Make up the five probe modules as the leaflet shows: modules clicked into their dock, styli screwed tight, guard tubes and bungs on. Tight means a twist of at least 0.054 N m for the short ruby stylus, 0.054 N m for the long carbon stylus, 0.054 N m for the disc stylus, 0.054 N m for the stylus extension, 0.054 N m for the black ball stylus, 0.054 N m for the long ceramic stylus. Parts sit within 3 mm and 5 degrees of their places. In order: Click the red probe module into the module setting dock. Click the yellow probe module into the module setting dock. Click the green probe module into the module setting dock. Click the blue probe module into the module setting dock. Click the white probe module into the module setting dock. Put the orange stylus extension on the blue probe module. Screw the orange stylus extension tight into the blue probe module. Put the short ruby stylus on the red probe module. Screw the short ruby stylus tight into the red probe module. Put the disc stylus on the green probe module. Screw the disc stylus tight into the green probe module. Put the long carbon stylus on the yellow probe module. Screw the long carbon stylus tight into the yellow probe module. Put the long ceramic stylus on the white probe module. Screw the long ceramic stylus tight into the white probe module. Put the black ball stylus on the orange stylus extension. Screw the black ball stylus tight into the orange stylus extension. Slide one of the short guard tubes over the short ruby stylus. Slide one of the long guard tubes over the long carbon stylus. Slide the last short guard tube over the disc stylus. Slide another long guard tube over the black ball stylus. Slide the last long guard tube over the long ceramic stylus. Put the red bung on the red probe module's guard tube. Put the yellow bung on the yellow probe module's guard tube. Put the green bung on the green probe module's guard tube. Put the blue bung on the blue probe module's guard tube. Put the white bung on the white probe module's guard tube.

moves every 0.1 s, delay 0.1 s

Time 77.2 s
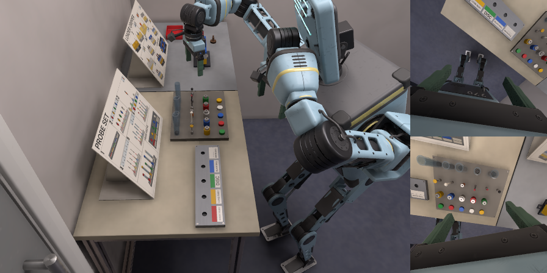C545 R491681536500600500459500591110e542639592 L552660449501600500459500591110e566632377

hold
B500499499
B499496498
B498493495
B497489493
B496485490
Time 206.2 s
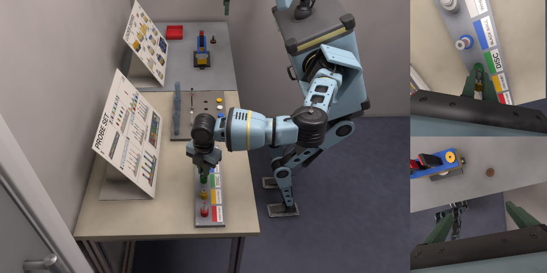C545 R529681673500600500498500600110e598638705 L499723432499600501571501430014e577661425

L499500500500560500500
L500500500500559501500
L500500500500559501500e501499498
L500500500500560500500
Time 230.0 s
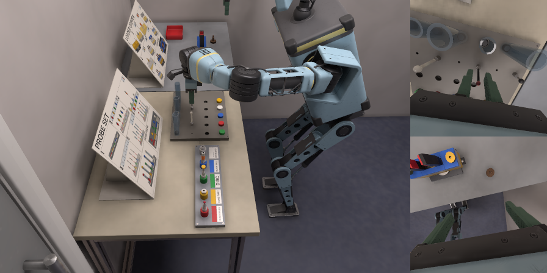C545 R529681673500600500498500600110e599638704 L486721532499600500497500600025e533656471

L500523499
L500527500
L500524500500500500475
L500514500
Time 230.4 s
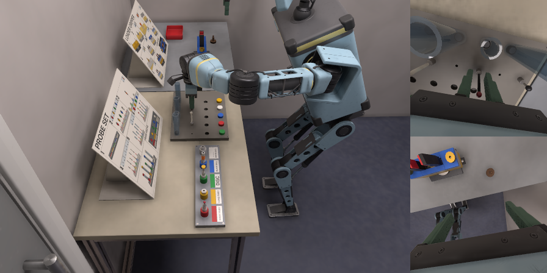C545 R529681673500600500498500600110e599638704 L486731532500600500497500600023e533661471

hold
hold
L500499500
L500488500
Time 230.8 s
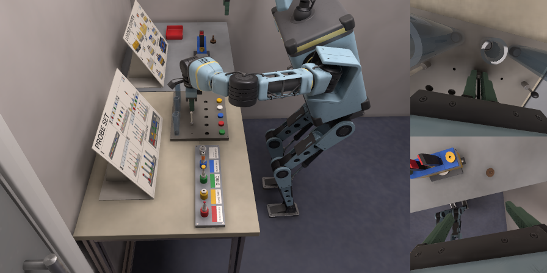C545 R529681673500600500498500600110e599638704 L486732532499600500497500600011e533662471

L500473500e503484498
L501457498500497500500e505475497
L501450494500491500500
L502456483500476499500
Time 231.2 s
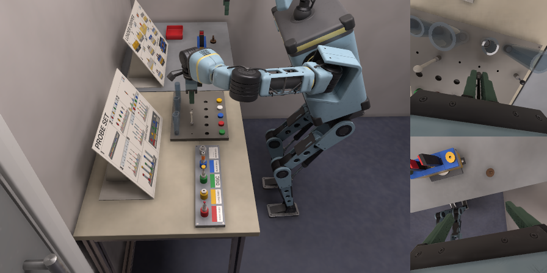C545 R529681673500600500498500600110e599638704 L487716531499600500491500600011e535653470

L503469472500461499500
L503482467501452500500e515486477
L504493466500450500500
L505498466500450500500
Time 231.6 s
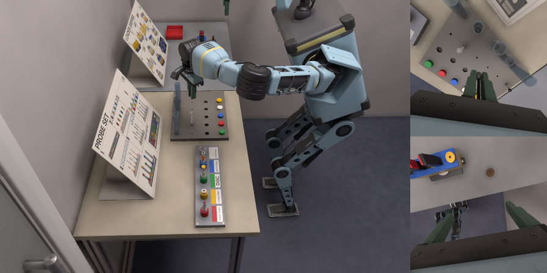C545 R529681673500600500498500600110e599638704 L488707518499600501433499574011e541647461

L504500466500450500500
L504501465500450500500e516496479
L504500465500450500500e516495481
L504500466500450500500e516496482
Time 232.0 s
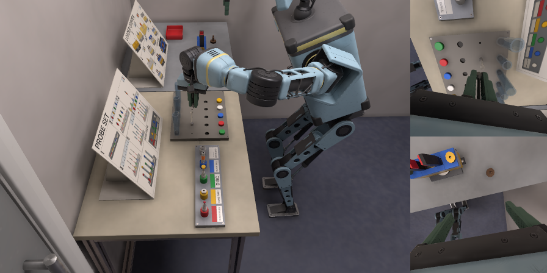C545 R529681673500600500498500600110e599638704 L490707503499600500400499509011e548646451

L504501466500450500500
L504501466500450500500
L504500466500450500500
L504500466500450500500e516499485
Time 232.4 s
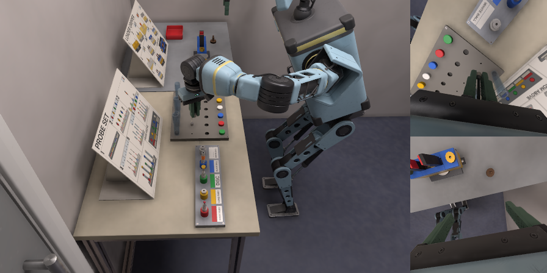C545 R529681673500600500498500600110e599638704 L491708488499600500421500439011e555646443

L504500466500450500500e516499486
L504500466500450500500e516499487
L504501466500450500500e514502488
L504500466500450500500e515502488
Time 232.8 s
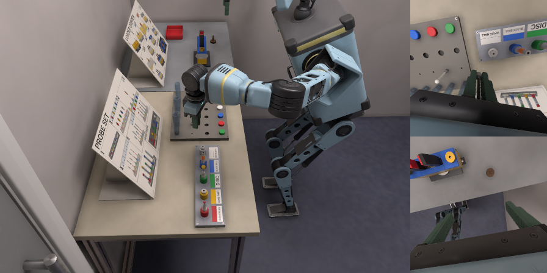C545 R529681673500600500498500600110e599638704 L493708474499600500483500401011e562646437

L504501465500450500500
L504500466500450500500e514508488
L504501466500450500500
L504501466500450499500
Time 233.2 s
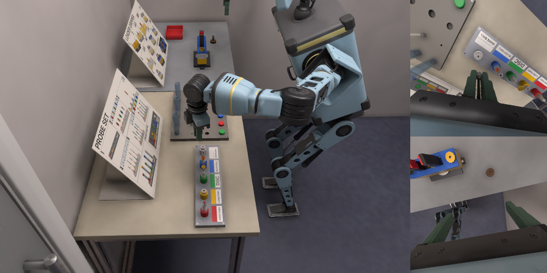C545 R529681673500600500498500600110e599638704 L495708459499600500555501416011e568649432

L504500466500450500500
L504500466500450500500
L504500466500449500500
L504500466500450500500
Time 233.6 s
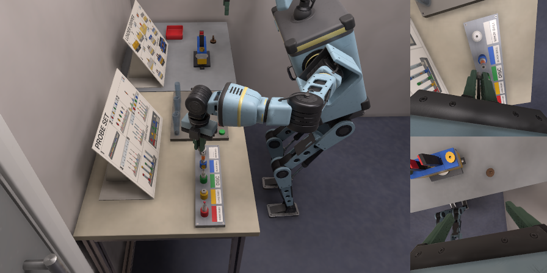C545 R529681673500600500498500600110e599638704 L496708444499600501597501476011e572651429

L504501466500450500500
L504501466500450499500
L504501466500450499500
L504502466499450500500
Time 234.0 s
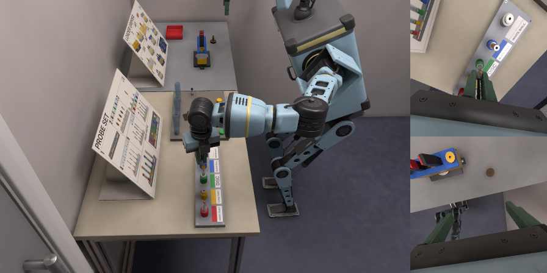C545 R529681673500600500498500600110e599638704 L498708429500600501588500548011e575653427

L504506467499451500500
L504515470500456500500
L503524476500465500500
L502526485500479500500
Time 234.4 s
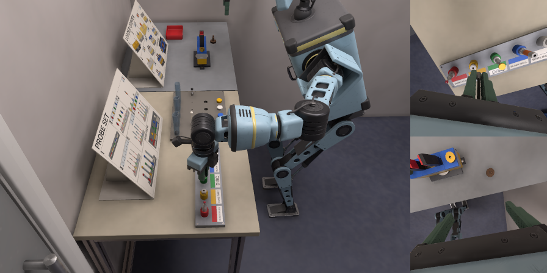C545 R529681673500600500498500600110e599638704 L499714417500600501541500591011e576656426

L501523494500491500500
L500513499
L500504501
hold
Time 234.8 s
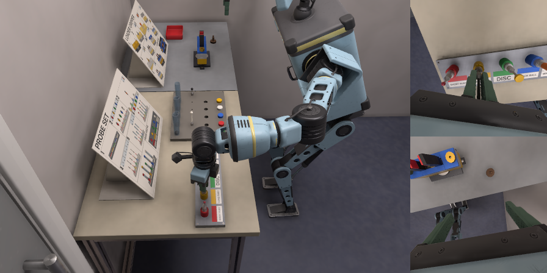C545 R529681673500600500498500600110e599638704 L499721415500600501533500594011e576658426

L500500500
hold
L499503500500499500500
L499505500
L499506500
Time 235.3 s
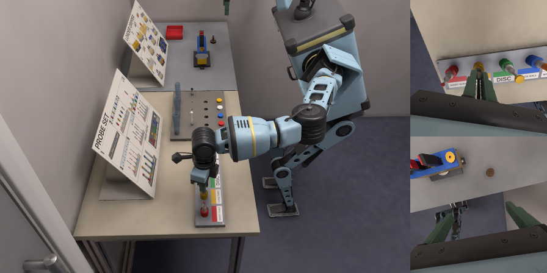C545 R529681673500600500498500600110e599638704 L499722415500600501533500594011e576659426

L500505500500504501500e500499500
L500503501500524501500e501497500
L500503501500546500500
L500503501500557500500
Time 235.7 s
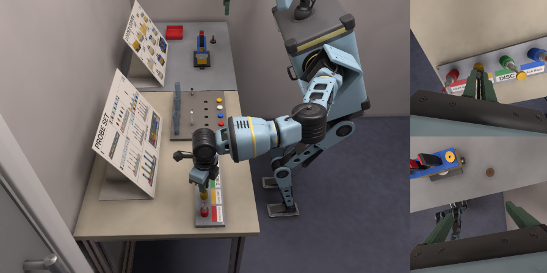C545 R529681673500600500498500600110e599638704 L499722415499600500562500578011e576658426

L500503501500559500500
L500503501500559500500
L500503500500559500500
L500503500500559500500e501500501
